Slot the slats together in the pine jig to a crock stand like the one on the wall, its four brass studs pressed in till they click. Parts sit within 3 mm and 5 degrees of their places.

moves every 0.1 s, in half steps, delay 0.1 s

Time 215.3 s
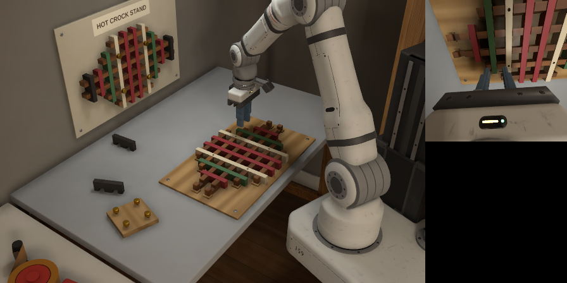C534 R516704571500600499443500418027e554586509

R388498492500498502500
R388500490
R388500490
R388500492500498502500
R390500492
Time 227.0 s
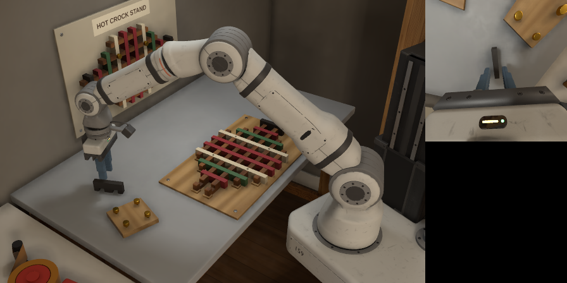C534 R423705510500600500481500402027e505607487

R502536502
R502544500
R502540500
R500532500
R500522500
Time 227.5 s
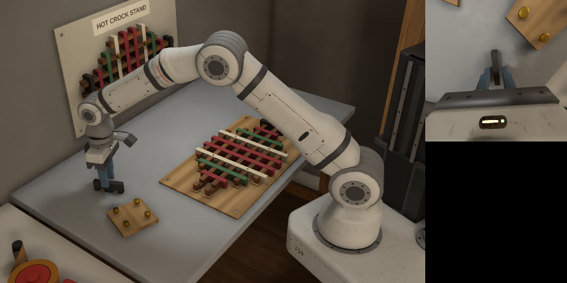C534 R424714510500600500481500402027e503610488

R500510500
hold
hold
R500500500500498500473
hold
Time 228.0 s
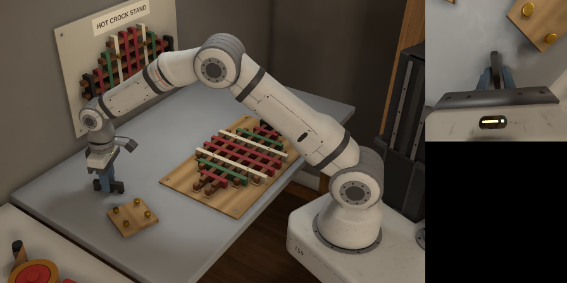C534 R424717510500600500481500402027e502611488

hold
hold
hold
hold
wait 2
R500478500
